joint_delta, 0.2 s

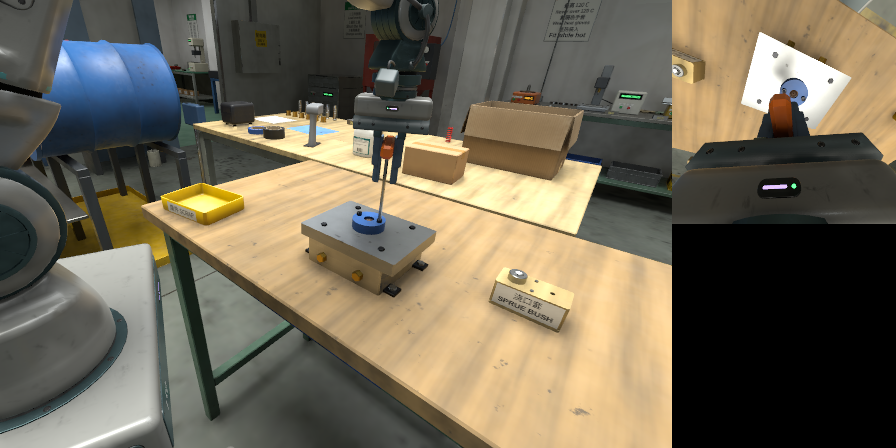R joints -26 21 -23 103 10 58 129, 534 59 175, 0 1 -100, -76 64 0, 17. Torso joints 512. Base. Camera 215 -352 342, 43 78 -46, 88 -47 4

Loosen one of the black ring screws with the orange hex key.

R538498548500480496283483 B500500500
